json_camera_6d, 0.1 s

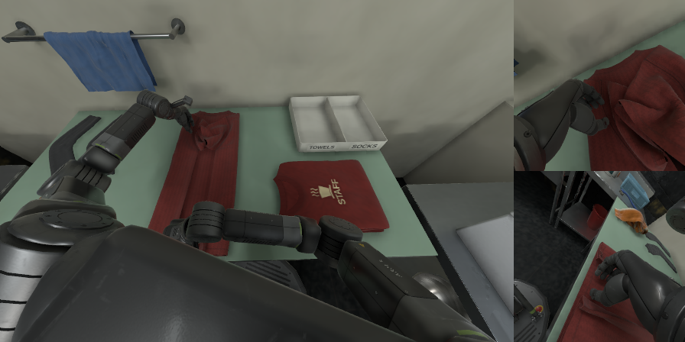R -212 227 509, -2 55 83, -100 -1 -2, 28, tips 15 25 124, 21 68 125, 4 68 125, -12 69 122, -28 71 109. L -299 -198 771, 17 54 82, 14 81 -56, 28, tips 14 -25 125, 21 -68 126, 4 -69 125, -13 -69 122, -27 -71 109. Base. Head 20 54. Camera 578, -1 -56 -83
{"right": {"position": [-0.212, 0.227, 0.509], "rotation": [0.001, 0.833, -0.553, -1.000, -0.011, -0.018], "gripper": 0.028, "thumb": [0.015, 0.025, 0.124], "index": [0.021, 0.068, 0.125], "middle": [0.004, 0.068, 0.125], "ring": [-0.012, 0.069, 0.122], "little": [-0.028, 0.071, 0.109]}, "left": {"position": [-0.299, -0.198, 0.771], "rotation": [0.975, -0.213, -0.062, 0.142, 0.813, -0.564], "gripper": 0.028, "thumb": [0.014, -0.025, 0.125], "index": [0.021, -0.068, 0.126], "middle": [0.004, -0.069, 0.125], "ring": [-0.013, -0.069, 0.122], "little": [-0.027, -0.071, 0.109]}, "base": [0.000, 0.000, 0.000], "head": [0.349, 0.947]}

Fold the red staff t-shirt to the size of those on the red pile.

{"right": {"position": [-0.218, 0.222, 0.510], "rotation": [-0.051, 0.832, -0.553, -0.997, -0.073, -0.018], "gripper": 0.034, "thumb": [0.014, 0.021, 0.124], "index": [0.021, 0.072, 0.125], "middle": [0.004, 0.071, 0.125], "ring": [-0.012, 0.073, 0.122], "little": [-0.028, 0.075, 0.109]}, "left": {"position": [-0.303, -0.202, 0.762], "rotation": [0.984, -0.174, -0.049, 0.116, 0.819, -0.562], "gripper": 0.035, "thumb": [0.015, -0.020, 0.125], "index": [0.021, -0.073, 0.126], "middle": [0.004, -0.073, 0.125], "ring": [-0.013, -0.073, 0.122], "little": [-0.027, -0.076, 0.109]}, "base": [0.000, 0.000, 0.000], "head": [0.348, 0.947]}
